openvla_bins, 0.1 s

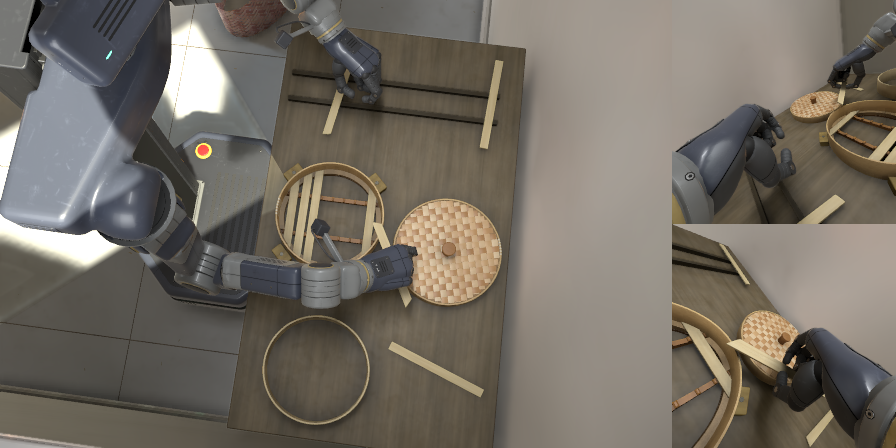R 112 78 1398, 19 16 97, 92 -38 -12, 5, tips 18 32 106, 19 60 108, 6 44 69, -10 41 61, -21 40 55. L 47 -242 1413, 13 67 73, -81 -35 47, 8, tips 18 -30 106, 18 -64 108, 6 -43 74, -10 -40 66, -21 -39 60. Base. Camera 1463, -1 -22 -98

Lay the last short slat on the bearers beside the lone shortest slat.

119 116 131 129 135 141 5 128 128 128 128 128 128 128 128 128 128 128 128 128 128 128 128 128 128 128 128 128 21 128 128 128 128 128 128 128 128 128 128 128 128 128 128 128 128 128 128
